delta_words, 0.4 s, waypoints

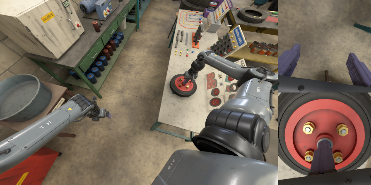R 430 714 496, 0 100 0, -100 0 5, 0. L -257 658 160, 3 100 3, 100 -3 2, 94. Base. Camera 818, 0 88 47, 100 0 0

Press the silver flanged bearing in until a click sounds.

R down 12 open 1 L right 0 B500500500
